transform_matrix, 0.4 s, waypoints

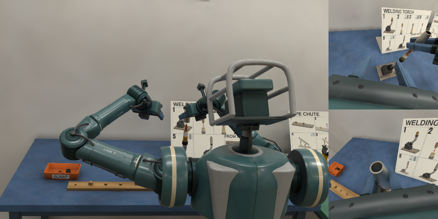R 570 98 272, 71 44 -55, 53 -85 0, 25. L 511 236 290, 73 -37 -57, -44 -90 0, 60. Base. Camera -1068 371 766, 96 -11 -27, -10 -99 5
right matrix: 0.465 0.530 0.709 0.570 0.289 -0.848 0.444 0.098 0.837 -0.001 -0.547 0.272; gripper: 0.025
left matrix: 0.513 -0.445 0.734 0.511 -0.252 -0.896 -0.366 0.236 0.820 0.003 -0.572 0.290; gripper: 0.060
base: 0.000 0.000 0.000

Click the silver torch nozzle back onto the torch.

right matrix: 0.461 0.530 0.712 0.572 0.284 -0.848 0.448 0.099 0.841 -0.004 -0.542 0.237; gripper: 0.000
left matrix: 0.513 -0.446 0.733 0.511 -0.255 -0.895 -0.367 0.236 0.820 0.001 -0.573 0.290
